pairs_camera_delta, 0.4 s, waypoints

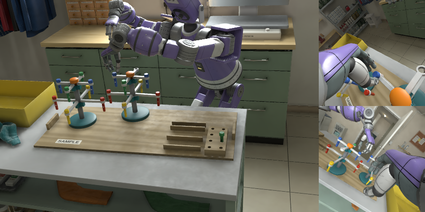R -242 -354 1997, 2 99 12, -19 12 -97, 46, tips 15 16 124, 24 77 125, 6 77 125, -10 40 66. L -215 -176 1766, 10 86 50, 78 24 -58, 25, tips 14 -26 125, 24 -67 126, 6 -67 126, -10 -42 57. Base. Camera 934, -9 -87 -48

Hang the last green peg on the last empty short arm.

R: position x=+0 y=+0 z=+0 grip=-1 thumb thumb_x=+0 thumb_y=+0 thumb_z=+0 index index_x=+0 index_y=+0 index_z=+0 middle middle_x=+0 middle_y=+0 middle_z=+0 ring ring_x=+0 ring_y=+0 ring_z=+0 | L: position x=+44 y=-4 z=-44 rotation rx=-0.6 ry=-5.5 rz=-3.1 grip=+2 thumb thumb_x=+0 thumb_y=+1 thumb_z=+0 index index_x=+0 index_y=-2 index_z=-1 middle middle_x=+0 middle_y=-2 middle_z=+0 ring ring_x=+0 ring_y=+1 ring_z=+7 | base forward=+0 left=+0 turn_left=+0.0
